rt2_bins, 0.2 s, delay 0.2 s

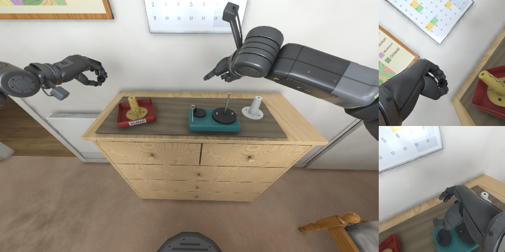R 611 -76 212, 50 58 -64, 76 -65 0, 56, tips 15 11 124, 24 82 126, 6 82 125, -10 40 66, -22 39 60. L 627 359 186, 67 -9 -73, -64 44 -64, 21, tips 14 -28 124, 21 -63 126, 4 -66 126, -13 -59 122, -28 -61 109. Base. Camera 144 3 397, 72 1 -69, 1 -100 0

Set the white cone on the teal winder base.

0 128 93 123 128 128 115 107 128 128 128 128 128 128 128 128 128 128 128 128 128 128 128 128 128 128 128 128 128 239 129 128 128 128 128 128 128 128 128 128 128 128 128 128 128 128 128 128
